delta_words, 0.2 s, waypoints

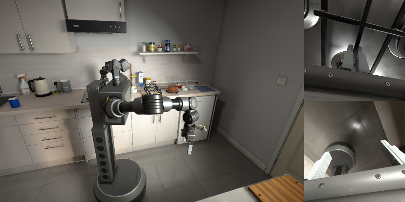R 229 620 730, 0 100 0, -2 0 -100, 110. L -629 625 1897, 0 100 0, 96 0 28, 7. Base. Camera 1618, 0 40 92, 100 -1 0

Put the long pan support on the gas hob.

R right 1 down 1 near 1 tipaway 0 L up 5 near 1 close 7
